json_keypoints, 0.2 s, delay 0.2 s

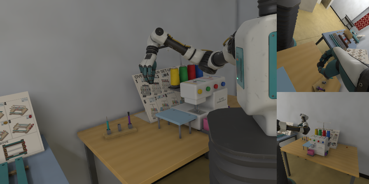R 418 -430 1066, 2 -3 -100, 27 96 -2, 17, tips 15 31 124, 23 64 125, 6 64 124, -10 43 56, -22 42 51. Base. Camera 212 614 1277, 25 -94 -25, -97 -23 -10
{"arm": {"points": [415.2, -426.7, 1186.0, 413.0, -448.2, 1066.4, 423.2, -412.2, 1065.6], "thumb": [15.3, 31.5, 123.5], "index": [23.2, 64.4, 125.2], "middle": [6.0, 63.5, 124.3], "ring": [-10.0, 43.0, 55.8], "little": [-21.7, 41.5, 51.0]}, "base": [0.0, 0.0, 0.000]}

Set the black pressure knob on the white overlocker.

{"arm": {"points": [415.4, -426.6, 1185.9, 415.2, -441.3, 1066.2, 421.4, -419.1, 1065.7], "thumb": [18.3, 58.3, 112.6], "index": [21.1, 49.1, 120.1], "middle": [5.5, 52.2, 119.4], "ring": [-10.1, 43.3, 55.6], "little": [-21.3, 41.5, 51.0]}, "base": [20.1, -22.6, -0.235]}
